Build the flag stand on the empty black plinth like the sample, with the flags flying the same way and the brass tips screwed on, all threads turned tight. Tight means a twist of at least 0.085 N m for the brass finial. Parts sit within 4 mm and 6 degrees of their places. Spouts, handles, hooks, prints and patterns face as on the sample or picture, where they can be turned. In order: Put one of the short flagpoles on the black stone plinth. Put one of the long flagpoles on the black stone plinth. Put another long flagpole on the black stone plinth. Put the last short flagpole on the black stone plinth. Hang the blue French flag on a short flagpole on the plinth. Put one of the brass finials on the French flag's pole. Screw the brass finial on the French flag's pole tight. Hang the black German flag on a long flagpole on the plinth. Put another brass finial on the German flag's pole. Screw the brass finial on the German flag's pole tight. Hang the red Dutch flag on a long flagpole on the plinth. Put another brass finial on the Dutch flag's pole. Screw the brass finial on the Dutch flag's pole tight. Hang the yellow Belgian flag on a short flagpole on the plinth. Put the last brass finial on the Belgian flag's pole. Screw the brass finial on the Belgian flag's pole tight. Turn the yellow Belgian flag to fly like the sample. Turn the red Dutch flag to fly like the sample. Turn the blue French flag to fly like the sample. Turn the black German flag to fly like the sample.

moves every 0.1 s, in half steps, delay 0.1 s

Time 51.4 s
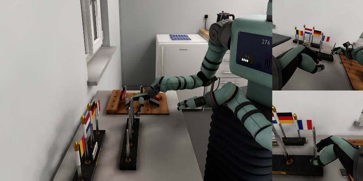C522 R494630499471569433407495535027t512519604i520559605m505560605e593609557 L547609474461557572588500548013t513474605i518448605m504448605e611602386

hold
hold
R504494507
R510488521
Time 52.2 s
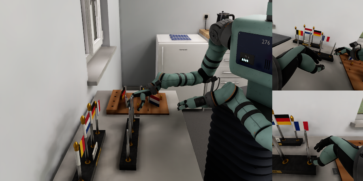C522 R497627506472569433406495535028t512519604i520559605m505560605e595605565 L547609474461557572588500548013t513474605i518448605m504448605e611602386

R475476579520470486500t500501500i500498500m500498500
R468482589525464489500t500501500i500499500m500499500
R466486596529462494500t500505499i500497499m500497499
R463492599530462498500t500501500i500499500m500499500e434368542
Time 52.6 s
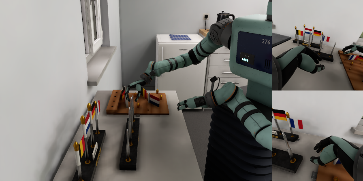C522 R492623524491580440401500515022t513522604i520557605m505557605e582580586 L547610474461557572588500548013t513474605i518448605m504448605e611602386

R465500595530464501500t500504499i500498499m500498499e452420514
R470508585528468502500t500499500i500500501m500500501e471478496
R477512566521472503500t500502500i500499500m500499500
R486512543515480503500t501505499i500498499m500497499
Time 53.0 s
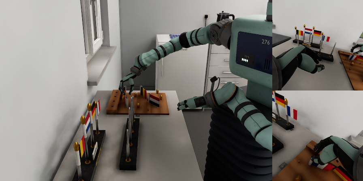C522 R485624545505591459401500488017t513525604i520555605m505555605e571562591 L547609474461557572588500548013t513474605i518448605m504448605e611602386

R494508524510488502500t500499501i500501500m500501500
Rt500497501i500501501m500501501
Rm500502501
R503496497
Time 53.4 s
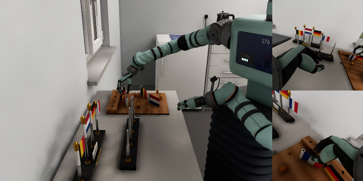C522 R482627552508594466403500477017t513525604i520555605m505555605e569565590 L547609474461557572588500548013t513474605i518448605m504448605e611602386

hold
R505502496
R505512491500502500500
R507520486
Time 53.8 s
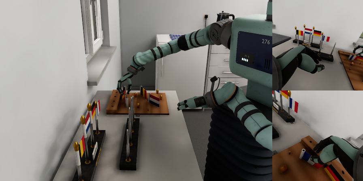C522 R483627552508594466403500477019t513524605i520555606m505555605e570565590 L547609474461557572588500548013t513474605i518448605m504448605e611602386

R508524485502502499500
R506522485t500506500i500493500m500494500
R506520485
R505512491i500493500m500494500
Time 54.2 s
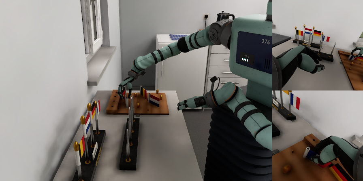C522 R483633549508594467402501479016t513525605i520553606m505554606e569568588 L547609474461557572588500548013t513474605i518448605m504448605e611602386

Rt500505500i500493500m500494500
R503498497t500505500i500493499m500494500
Rt500505500m500494500
Rt500503500m500497499
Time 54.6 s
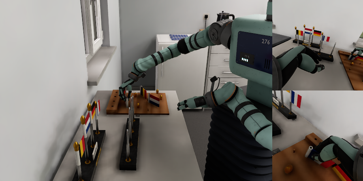C522 R484635548508594467402501479001t513531605i520545606m506546606e569569588 L547609474461557572588500548013t513474605i518448605m504448605e611602386

Rt500506498i499496499m500498498
Rt501511495i498494498m499496497
Rt501514494i498492497m499494497
Rm499494497
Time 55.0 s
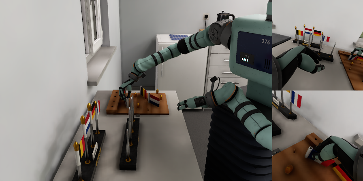C522 R484635548508594467402501479000t513533605i520543606m506545605e569569588 L547609474461557572588500548013t513474605i518448605m504448605e611602386

Rt502514495m499493497
Ri497493497
R503486500
R503470500
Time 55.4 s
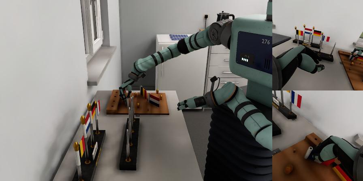C522 R484635548508594467402501479000t512533604i521542605m505544605e569569588 L547609474461557572588500548013t513474605i518448605m504448605e611602386

R503454497501502502500
R504442492500504500500
R506430482500510500500
R513420466500520500500
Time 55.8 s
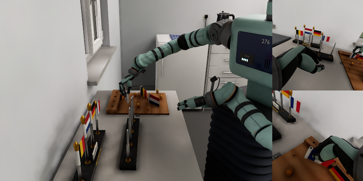C522 R484628548507594467402500480000t512533604i520542606m504544605e569562590 L547609474461557572588500548013t513474605i518448605m504448605e611602386

R517416449500526500500e497432513
R520416439500528500500
R522422432497528500500
R524432425497528500500
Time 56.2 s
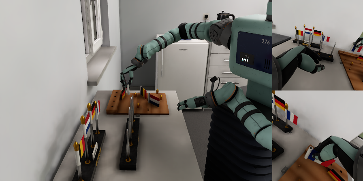C522 R487609537501594467400500498000t512533604i520542606m504544605e568548593 L547609474461557572588500548013t513474605i518448605m504448605e611602386

R524444417499528498500
R526452413499528498500
R528462412500528500500
R526472413500528500500
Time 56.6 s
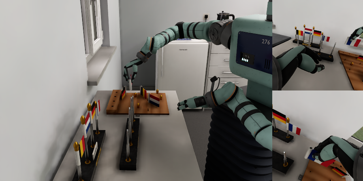C522 R492597520494594467402500519000t512533604i520542606m504544605e561548590 L547609474461557572588500548013t513474605i518448605m504448605e611602386

R522484430500522500500
R514496454500512500500
R508502478
R506500492
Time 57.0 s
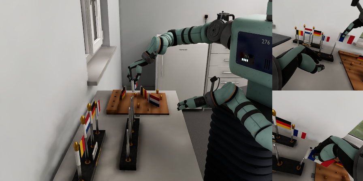C522 R495594505488594469406500535000t512533604i520542606m504544605e550557580 L547609474461557572588500548013t513474605i518448605m504448605e611602386

hold
hold
hold
R500504500500502506500
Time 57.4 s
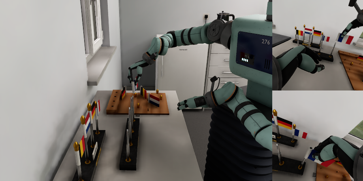C522 R496594504488594468406500535000t512533604i520542606m504544605e549558579 L547609474461557572588500548013t513474605i518448605m504448605e611602386

R500512500501502510500
R500514500502500509500
R502512499502500506500
R503512500
